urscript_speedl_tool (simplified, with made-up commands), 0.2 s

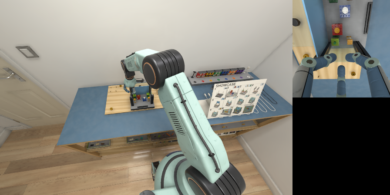R -122 606 520, -5 100 1, -41 -1 -91, 23, tips 0 -20 147, 17 9 146, -17 10 146. Base. Head -7 53. Camera 764, 0 80 60, 100 0 0

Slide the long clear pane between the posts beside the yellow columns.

speedl(in_tool([0.075, -0.084, -0.138, -0.01, 0.02, -0.02]), a=5)
rq_move(208)
set_thumb([0.000, 0.000, 0.000])
set_index([0.000, 0.000, 0.000])
set_middle([0.000, 0.000, 0.000])
set_base([0.000, 0.000, 0.00])
set_head([0.00, 0.00])
